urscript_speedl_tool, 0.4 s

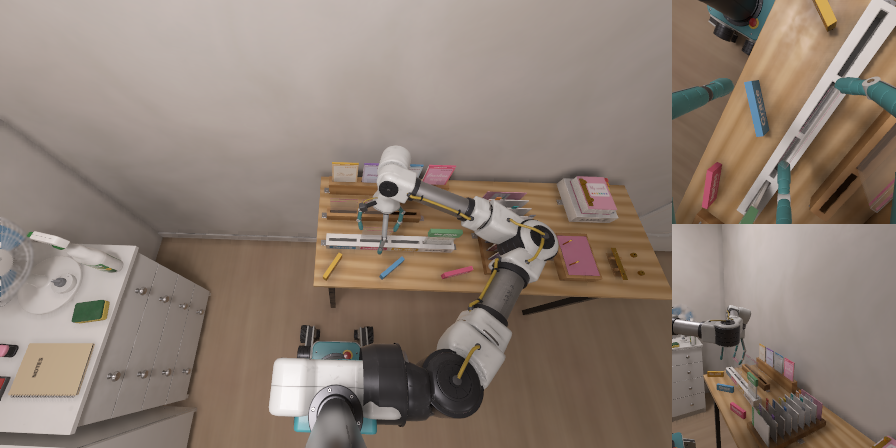R 138 895 377, -4 96 -28, 4 28 96, 116, tips 0 -64 200, 56 32 199, -56 32 200. Base. Camera 1062, 0 91 43, 100 0 0

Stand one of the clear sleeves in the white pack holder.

speedl(in_tool([0.000, -0.001, 0.003, 0.00, 0.00, 0.00]), a=5)
rq_move(108)
set_thumb([0.000, 0.000, 0.000])
set_index([0.000, 0.000, 0.000])
set_middle([0.003, 0.000, -0.001])
set_base([0.000, 0.000, 0.000])
